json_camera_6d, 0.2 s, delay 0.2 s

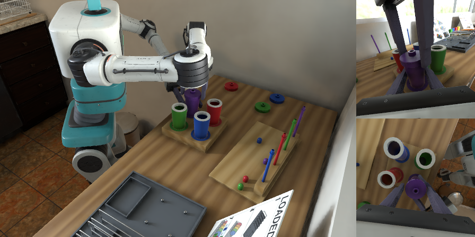R 60 -101 1091, -1 78 62, -92 -26 31, 78. L 62 -51 1121, 39 78 -49, -91 25 -33, 56. Base. Camera 1578, 1 -79 -62
{"right": {"position": [0.060, -0.101, 1.091], "rotation": [-0.402, 0.565, -0.721, -0.916, -0.258, 0.308], "gripper": 0.078}, "left": {"position": [0.062, -0.051, 1.121], "rotation": [0.134, -0.573, -0.809, -0.912, 0.249, -0.327], "gripper": 0.056}, "base": [0.000, 0.000, 0.000]}

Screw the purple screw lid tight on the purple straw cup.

{"right": {"position": [0.060, -0.101, 1.091], "rotation": [-0.392, 0.567, -0.724, -0.920, -0.252, 0.301], "gripper": 0.038}, "left": {"position": [0.062, -0.051, 1.122], "rotation": [0.136, -0.573, -0.809, -0.912, 0.247, -0.328], "gripper": 0.046}, "base": [0.000, 0.000, 0.000]}
